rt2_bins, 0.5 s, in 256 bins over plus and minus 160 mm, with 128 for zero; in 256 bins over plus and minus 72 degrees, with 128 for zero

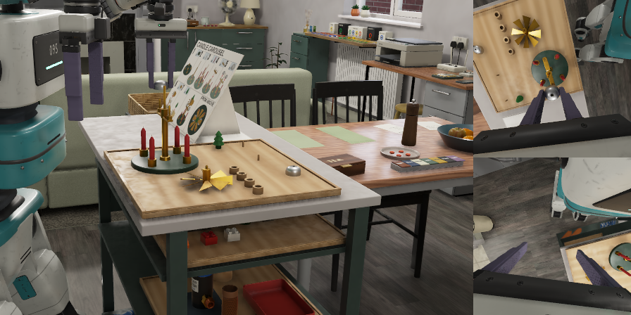R 259 -160 1124, 0 0 -100, 0 100 0, 128. L 318 322 1084, 0 0 -100, -96 -28 0, 39. Camera 568 -1217 1357, -3 96 -29, 100 4 3

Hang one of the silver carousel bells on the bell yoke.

0 128 128 128 128 128 128 0 126 127 122 128 127 128 186
